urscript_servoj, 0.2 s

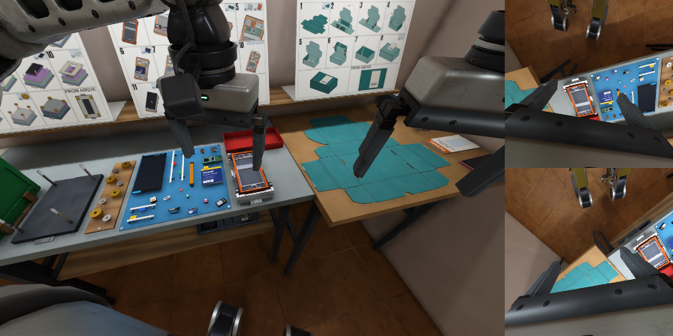R joints 121 43 -88 120 -59 98 -100, 314 -134 246, 0 0 -100, 0 100 0, 110. L joints 112 42 -83 123 -65 98 -96, 317 127 217, 0 0 -100, 0 100 0, 110. Torso joints 355. Base. Head 15 45. Camera 119 21 407, 68 18 -71, 26 -97 0
servoj([2.1092, 0.7498, -1.5351, 2.1005, -1.0220, 1.7101, -1.7439]) # right
rq_move(0) # right
servoj([1.9514, 0.7342, -1.4562, 2.1406, -1.1295, 1.7178, -1.6833]) # left
rq_move(0) # left
set_torso([0.355])
set_base([0.000, 0.000, 0.0000])
set_head([0.2616, 0.7858])

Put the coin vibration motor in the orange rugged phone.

servoj([2.1093, 0.7519, -1.5346, 2.1021, -1.0226, 1.7095, -1.7441]) # right
servoj([1.9515, 0.7330, -1.4567, 2.1397, -1.1294, 1.7189, -1.6833]) # left
set_base([0.000, 0.000, 0.0804])
